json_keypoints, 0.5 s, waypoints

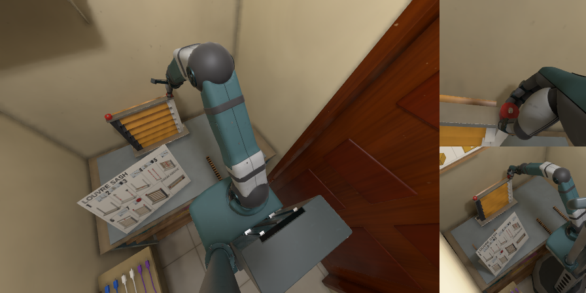R 719 63 1142, 16 34 -93, 92 -40 1, 24, tips 13 27 124, 20 65 125, 5 68 124. Base. Camera -1 141 1695, 45 -25 -86, -49 -87 0
{"arm": {"points": [700.2, 22.1, 1253.3, 699.0, 71.4, 1141.6, 739.8, 53.8, 1142.2], "thumb": [13.4, 27.4, 124.2], "index": [19.7, 65.4, 125.2], "middle": [5.3, 68.3, 124.2]}, "base": [0.0, 0.0, 0.000]}

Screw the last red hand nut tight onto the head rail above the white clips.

{"arm": {"points": [717.3, 68.9, 1259.2, 688.7, 61.3, 1139.1, 748.7, 68.7, 1139.5], "thumb": [13.1, 16.5, 123.6], "index": [20.5, 75.4, 124.5], "middle": [5.3, 78.2, 124.4]}, "base": [0.0, 0.0, 0.001]}
